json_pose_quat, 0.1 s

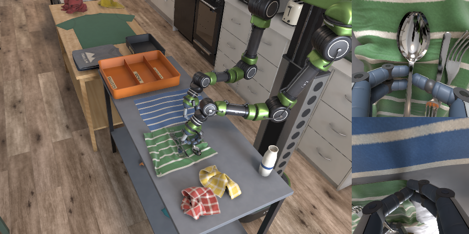R 508 -97 25, 0 34 -94, -100 8 3, 0, tips 0 -3 142, 12 3 144, -12 5 144. L 593 52 15, 0 0 -100, 100 1 0, 2, tips 0 9 128, 12 -10 131, -12 -10 130. Base. Camera 1150 924 1083, -35 -67 -65, -90 42 5
{"right": {"position": [0.508, -0.097, 0.025], "rotation": [0.118, -0.667, 0.724, 0.127], "gripper": 0.000, "thumb": [0.000, -0.003, 0.142], "index": [0.012, 0.003, 0.144], "middle": [-0.012, 0.005, 0.144]}, "left": {"position": [0.593, 0.052, 0.015], "rotation": [0.001, 0.703, 0.711, -0.002], "gripper": 0.002, "thumb": [0.000, 0.009, 0.128], "index": [0.012, -0.010, 0.131], "middle": [-0.012, -0.010, 0.130]}, "base": [0.000, 0.000, 0.000]}

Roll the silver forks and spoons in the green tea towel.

{"right": {"thumb": [0.000, 0.014, 0.131], "index": [0.012, -0.011, 0.137], "middle": [-0.012, -0.010, 0.137]}, "left": {"position": [0.595, 0.051, 0.021], "rotation": [0.001, 0.702, 0.712, -0.001], "gripper": 0.000, "thumb": [0.000, 0.006, 0.127], "index": [0.012, -0.007, 0.128], "middle": [-0.012, -0.007, 0.129]}}
